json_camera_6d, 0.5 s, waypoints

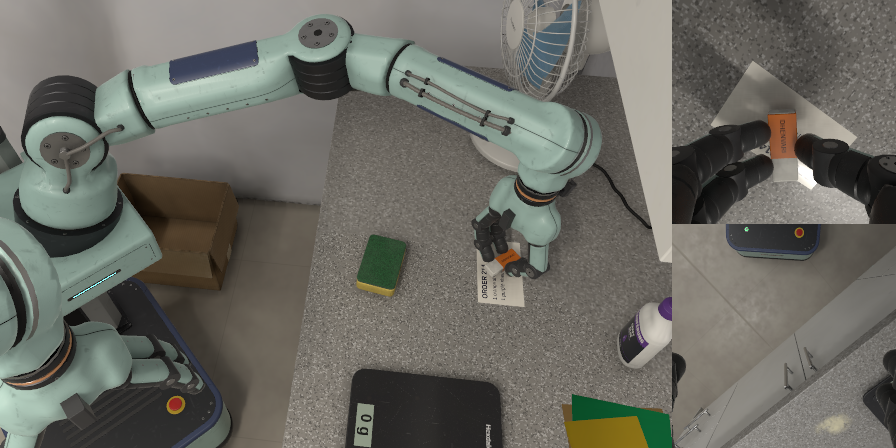R -235 205 614, 0 57 82, 78 -51 36, 152, tips 0 -92 177, 15 90 178, -15 90 178. L 278 55 979, -1 58 82, 54 69 -48, 17, tips 0 20 176, 15 -20 178, -15 -20 177. Camera 1787, 0 -58 -82
{"right": {"position": [-0.235, 0.205, 0.614], "rotation": [-0.620, -0.643, 0.449, 0.785, -0.506, 0.358], "gripper": 0.152, "thumb": [0.000, -0.092, 0.177], "index": [0.015, 0.090, 0.178], "middle": [-0.015, 0.090, 0.178]}, "left": {"position": [0.278, 0.055, 0.979], "rotation": [0.839, -0.442, 0.319, 0.545, 0.687, -0.481], "gripper": 0.017, "thumb": [0.000, 0.020, 0.176], "index": [0.015, -0.020, 0.178], "middle": [-0.015, -0.020, 0.177]}}

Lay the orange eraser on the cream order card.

{"right": {"position": [-0.234, 0.205, 0.614], "rotation": [-0.620, -0.644, 0.449, 0.785, -0.506, 0.358], "gripper": 0.152, "thumb": [0.000, -0.092, 0.177], "index": [0.015, 0.090, 0.178], "middle": [-0.015, 0.090, 0.178]}, "left": {"position": [0.280, 0.070, 0.997], "rotation": [0.840, -0.441, 0.316, 0.543, 0.687, -0.483], "gripper": 0.019, "thumb": [0.000, 0.021, 0.176], "index": [0.015, -0.021, 0.178], "middle": [-0.015, -0.021, 0.177]}}
